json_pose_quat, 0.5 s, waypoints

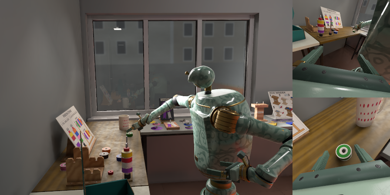R 537 -619 876, 67 -50 -55, -60 -80 1, 81. L 148 284 943, 62 -77 -15, -78 -63 -4, 110. Base. Camera 543 1239 1419, -8 -99 -14, -100 8 -2
{"right": {"position": [0.537, -0.619, 0.876], "rotation": [0.153, 0.836, -0.276, 0.450], "gripper": 0.081}, "left": {"position": [0.148, 0.284, 0.943], "rotation": [0.268, 0.679, -0.338, 0.594], "gripper": 0.110}, "base": [0.000, 0.000, 0.000]}

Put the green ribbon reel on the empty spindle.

{"right": {"position": [0.552, -0.635, 0.834]}, "left": {"position": [0.148, 0.285, 0.943]}}
